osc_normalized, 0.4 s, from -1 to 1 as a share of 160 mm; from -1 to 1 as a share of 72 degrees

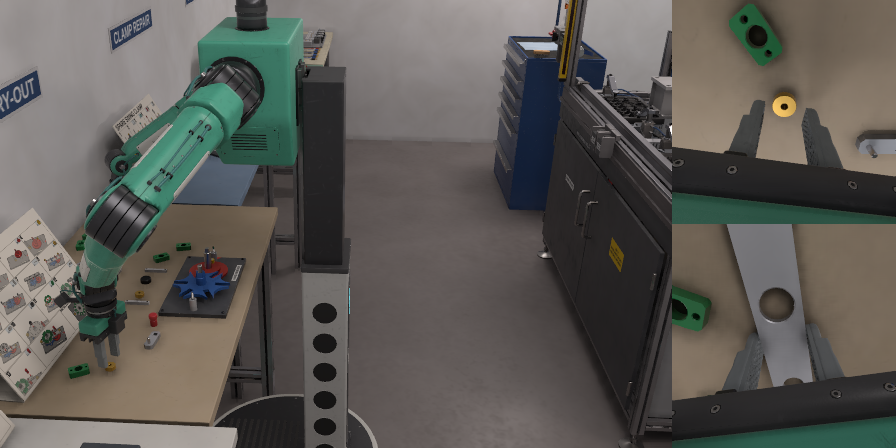R 555 -364 12, -1 0 -100, -100 -4 1, 41. L 349 388 38, 0 0 -100, -26 -97 0, 37. Base. Camera -230 1693 1009, 4 -90 -43, -100 -5 1

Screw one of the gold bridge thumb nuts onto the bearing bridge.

[-0.112, 0.120, 0.241, -0.002, -0.001, 0.133, 0.43, 0.000, 0.000, 0.000, 0.000, 0.000, 0.000, 0.33, 0.000, 0.000, 0.000]
